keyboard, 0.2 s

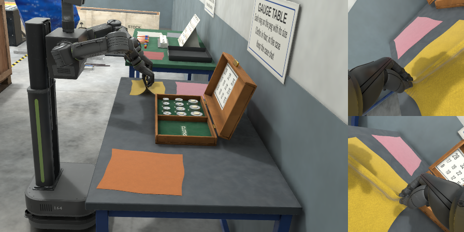R -105 646 1966, 0 100 0, 100 0 9, 0, tips 12 31 105, 20 40 105, 6 43 105, -9 36 47, -18 35 42. L -126 645 2192, 0 100 0, -100 0 -10, 0, tips 13 -31 104, 20 -40 105, 5 -40 104, -8 -36 47, -18 -35 43. Base. Camera 703, 3 39 92, 100 -7 0

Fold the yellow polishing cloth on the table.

R> d12 r20 w1 L> d15 r20 e1
